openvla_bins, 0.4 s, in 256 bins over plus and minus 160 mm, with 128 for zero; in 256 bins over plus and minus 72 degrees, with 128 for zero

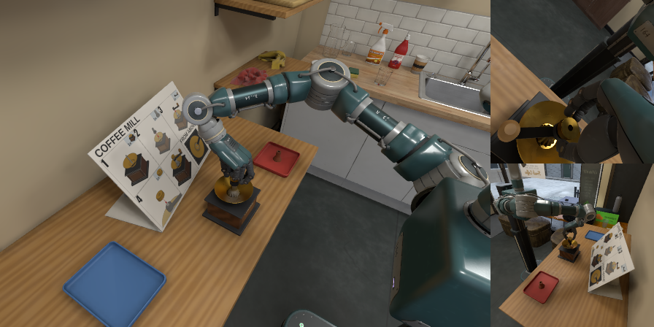R -29 35 708, -9 74 67, 94 29 -19, 32, tips 15 23 124, 24 70 125, 7 70 126, -10 40 65, -22 41 56. Base. Camera 675, 9 -73 -68

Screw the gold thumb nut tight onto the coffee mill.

128 127 128 135 66 70 84 128 128 128 128 128 128 128 128 128 128 128 128 129 126 130 128 128 128
